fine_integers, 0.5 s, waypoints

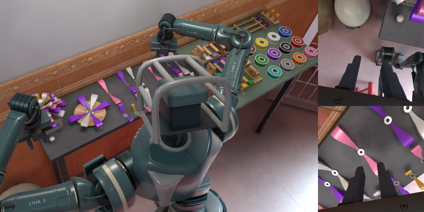R 471 -333 880, 0 1 -100, -58 -81 -1, 22. L 340 305 949, 1 0 -100, -6 -100 0, 35. Base. Camera -297 422 1943, 42 -44 -79, -61 -78 11
47131,-33298,88029,-29786,9596,75,2217,34001,30495,94852,31378,-867,104,3470,0,0,0

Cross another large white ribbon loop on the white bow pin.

47875,-45170,84474,-30521,7012,-56,2217,34014,30493,94890,31385,-868,110,3470,-11,-4,1
